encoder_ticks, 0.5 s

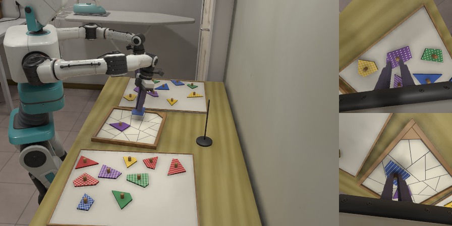R joints 99 24 -112 77 -68 85 43, 483 -151 71, -23 -3 -97, 8 -100 1, 12. L joints 86 25 -88 65 87 -88 -12, 581 170 66, 0 -1 -100, 79 61 0, 24. Torso joints 381. Base. Camera 120 -1442 832, 33 80 -51, 93 -36 4
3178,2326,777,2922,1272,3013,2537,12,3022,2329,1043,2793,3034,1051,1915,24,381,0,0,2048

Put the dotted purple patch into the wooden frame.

3170,2307,782,2907,1277,3003,2569,0,3018,2332,1042,2779,3029,1054,1900,24,381,0,0,2048
